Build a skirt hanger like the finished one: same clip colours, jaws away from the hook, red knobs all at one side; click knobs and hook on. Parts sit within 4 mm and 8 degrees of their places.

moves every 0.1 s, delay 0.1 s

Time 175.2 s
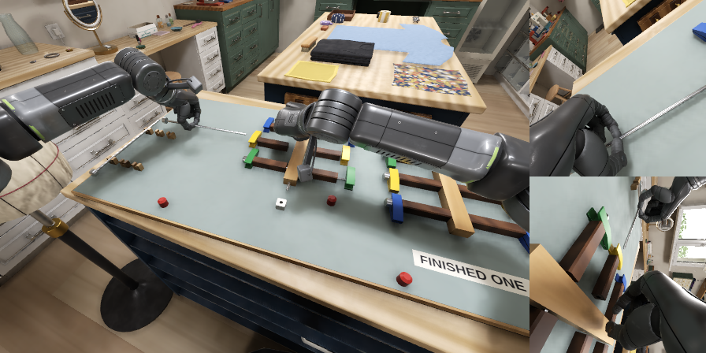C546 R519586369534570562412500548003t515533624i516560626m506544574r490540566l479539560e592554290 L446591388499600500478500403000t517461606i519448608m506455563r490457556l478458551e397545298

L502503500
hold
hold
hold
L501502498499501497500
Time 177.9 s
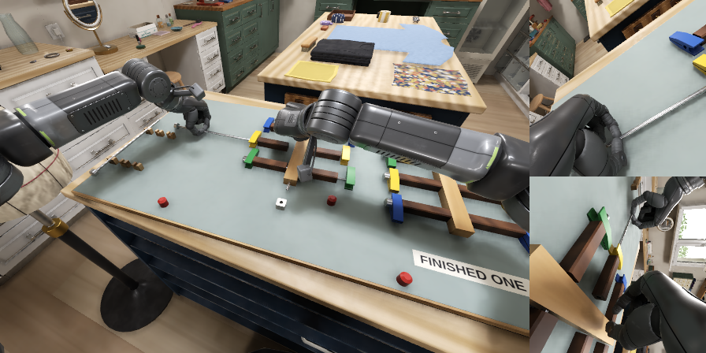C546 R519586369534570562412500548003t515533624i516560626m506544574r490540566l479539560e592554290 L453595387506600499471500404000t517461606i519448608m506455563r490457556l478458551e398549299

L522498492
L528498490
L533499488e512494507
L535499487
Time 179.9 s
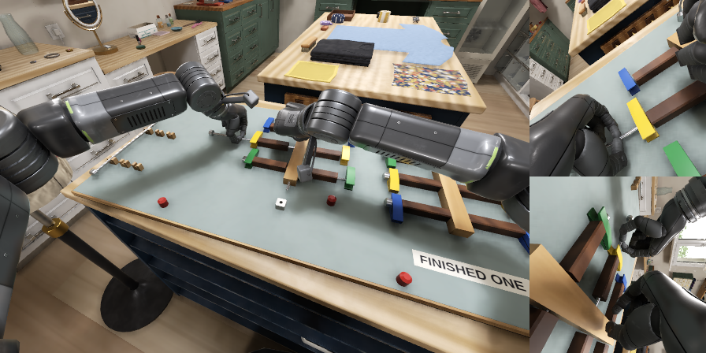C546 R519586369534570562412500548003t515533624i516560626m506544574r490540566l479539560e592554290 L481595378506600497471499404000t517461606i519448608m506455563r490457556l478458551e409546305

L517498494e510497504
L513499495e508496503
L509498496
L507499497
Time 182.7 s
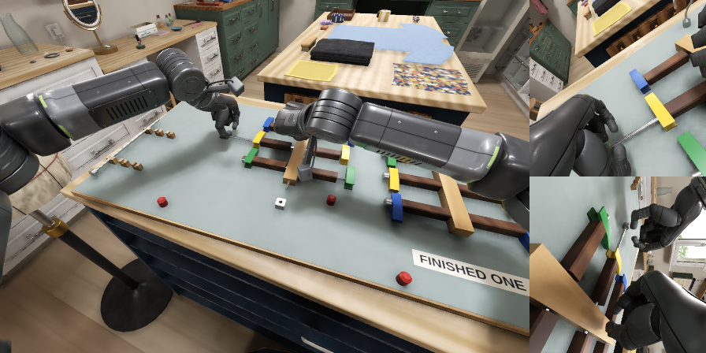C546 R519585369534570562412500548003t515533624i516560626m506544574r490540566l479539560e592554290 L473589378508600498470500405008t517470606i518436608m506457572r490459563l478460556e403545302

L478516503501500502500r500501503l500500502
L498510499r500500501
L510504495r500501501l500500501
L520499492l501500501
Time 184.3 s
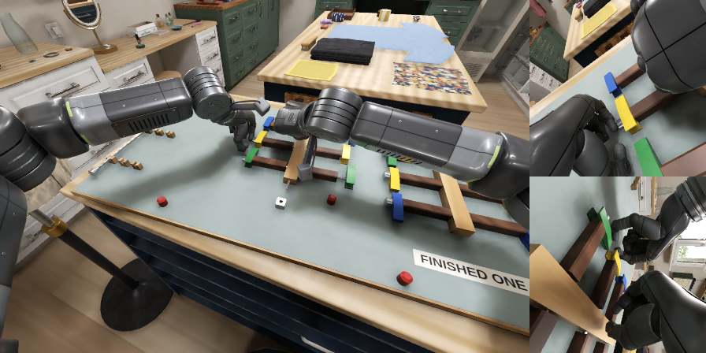C546 R519585369534570562412500548003t515533624i516560626m506544574r490540566l479539560e592554290 L487595371505600499469501405008t517469606i518436608m506457574r490460566l479460559e409545305

hold
R502492503 L500490499t500502500i500498500
R504485509 L500480499
R508483522 L497473499500497500500t500502500
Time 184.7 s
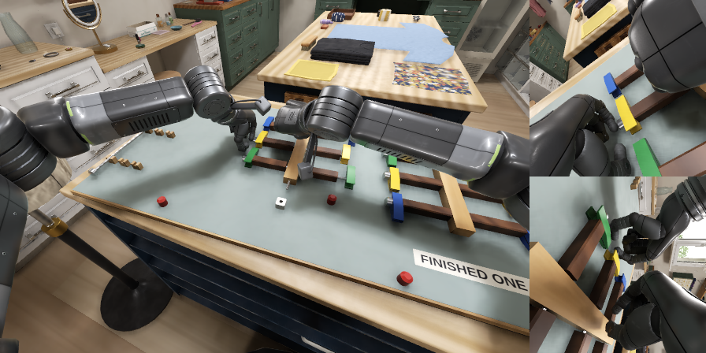C546 R520584370534570562412500548003t515533624i516560626m506544574r490540566l479539560e592553290 L487593371505600499469500405009t517470606i518435608m506457574r490460566l479460559e409545305

R512489533 L491475498500492500500e499486497
R513498538 L474480497500482500500e491486493
R512504535 L456484496500473501500e482487488
R508511524 L441490494500468501500e475491484
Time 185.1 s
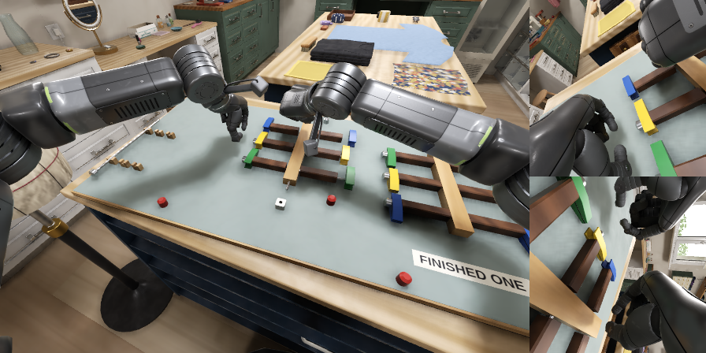C546 R524581383534571562412500548003t515533624i516560626m506544574r490540566l479539560e588551291 L480585370505600500485500401011t517471606i518434608m506457574r490460566l479460559e408540304

R505512514 L435492493500468501500
R502508505 L432493493500468502500
L433495493499468502500
L434497494499469502500
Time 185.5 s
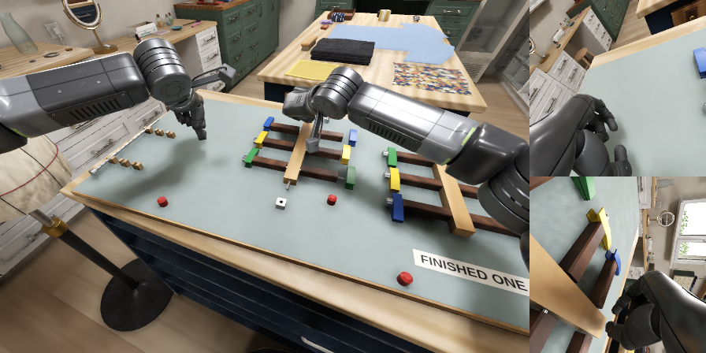C546 R525585388534571562412500548003t515533624i516560626m506544574r490540566l479539560e586554293 L455582368504600502527501404011t517471606i518434608m506457574r490460566l479460559e397538296

L434499494499469501500e481500484
L433500494499469501500e483501485
L434500494499469501500e486501487
L437502494499469502500e490503491
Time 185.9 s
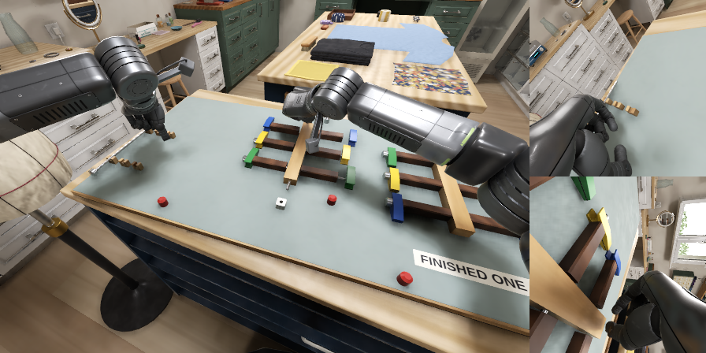C546 R525585388534571562412500548003t515533624i516560626m506544574r490540566l479539560e586554293 L429582366502600502564500423011t517471606i518434608m506457574r490460566l479460559e389538290

L442502495499471502500e492502492
L452504495499475501500
L460506496499478500500
L472508497499481501500
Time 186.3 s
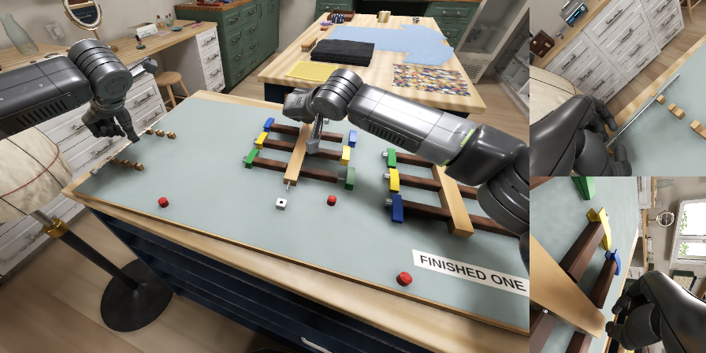C546 R526585388534570562412500548003t515533624i516560626m506544574r490540566l479539560e586554293 L408584365501600501588500452011t517471606i518434608m506457574r490460566l479460559e385540286

L481508498499485501500
L491505498500491501500
hold
hold
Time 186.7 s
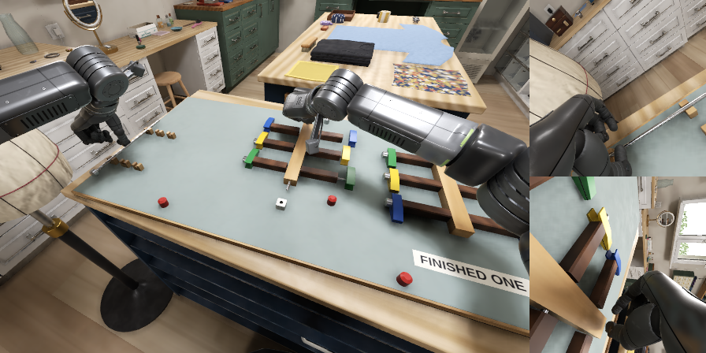C546 R526586388534571562412500548003t515533624i516560626m506544574r490540566l479539560e586554293 L401587364500600500595500468011t517471606i518434608m506457574r490460566l479460559e385542287

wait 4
L502498499
hold
hold
hold
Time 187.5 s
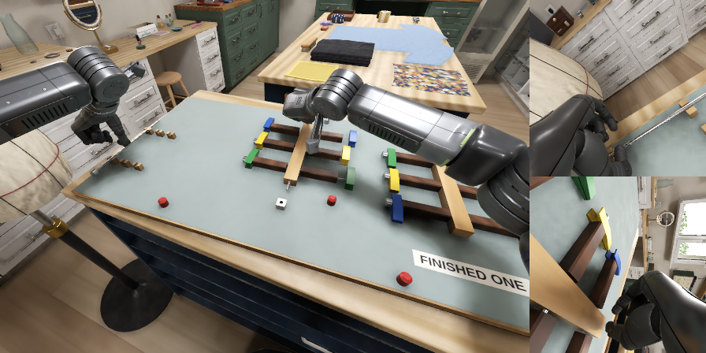C546 R526585388534570562412500548003t515533624i516560626m506544574r490540566l479539560e586554293 L401587364500600500595500468011t517471606i518434608m506457574r490460566l479460559e385542287

L501506500499499500500t500497500i500503500
L501513501t500495500i500505500
L501517501i500505500
L501514500i500505500
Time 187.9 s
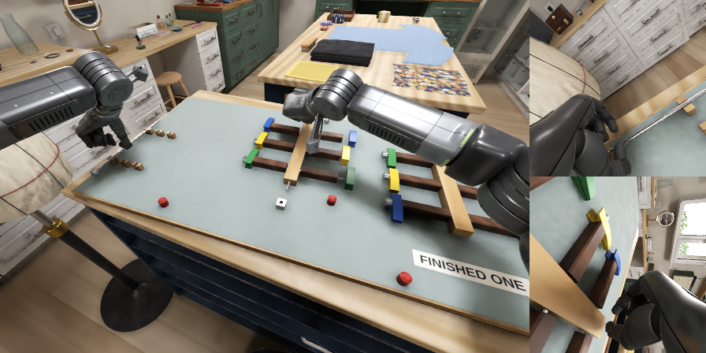C546 R526585388534570562412500548003t515533624i516560626m506544574r490540566l479539560e586554293 L401591365500600499595500469006t517468606i518437608m506457574r490460566l479460559e386543288

L501509498i501505500
L500504498t500499500i501505500
Lt500498500i501505500
L501500499t500502500i500505500
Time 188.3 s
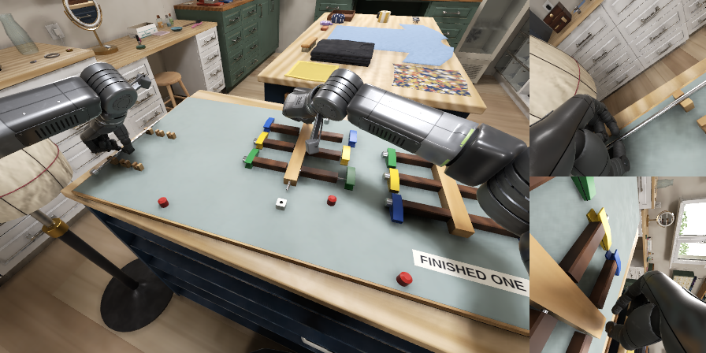C546 R526585388534570562412500548003t515533624i516560626m506544574r490540566l479539560e586554293 L401594365500600500595500469001t517466606i519443608m506457574r490460566l479460559e386544288

Li500505500
Lt500499499i500501499
Lt501494498i501503497m500500498r500499498l500500499
Lt501491497i501505496m500500497r500500497l500500497
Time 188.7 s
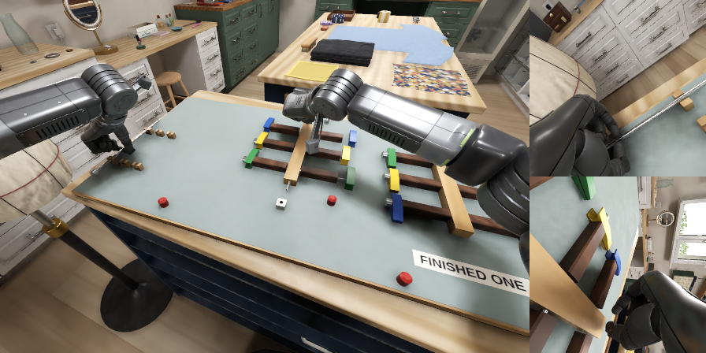C546 R526585388534571562412500548003t515533624i516560626m506544574r490540566l479539560e586554293 L401595365500600499595500469000t517467606i519447608m506457574r490460566l479460559e386545288

Lt501491496i501506496m500500497
L500498499i501506497m500500497r500500497
Lm500500497r500500497l501500498
L500493499t502486493i503512493m500500497r500500497l500499498
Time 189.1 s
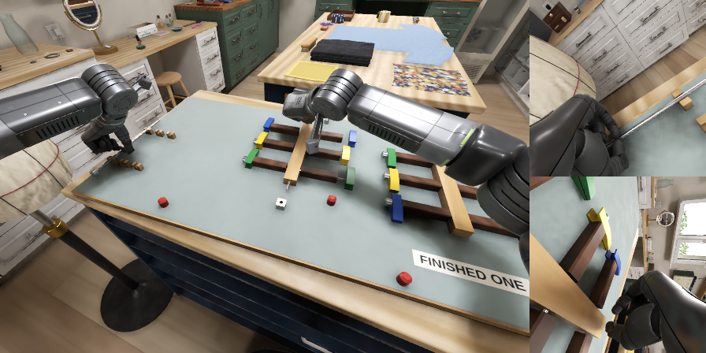C546 R526585388534570562412500548003t515533624i516560626m506544574r490540566l479539560e586554293 L401595365500600499595500469000t518464606i519448607m506457570r490460563l479460556e385545288

L500484499t503477485i504519485m500500497r500500497l500500498
L502476501499502500500t504474481i506521481m500500497r500500497l500500498e504488502
L506472503499506500500t504474481i506522481m500500497r500499497l500499498
L515474509500515501500t504475482i506523479m500500497l500499498
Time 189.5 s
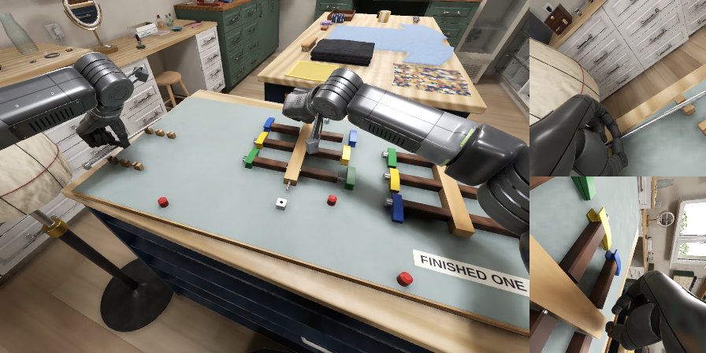C546 R526585388534570562412500548003t515533624i516560626m506544574r490540566l479539560e586554293 L401589365500600499595499467000t517462605i519449607m506457566r490460559l479460553e386542287

L528479518500524501500m500499498
L541485528500532500500m500499498r499499499l500499498
L548491534500536500500
R501500499 L552497537500537500500
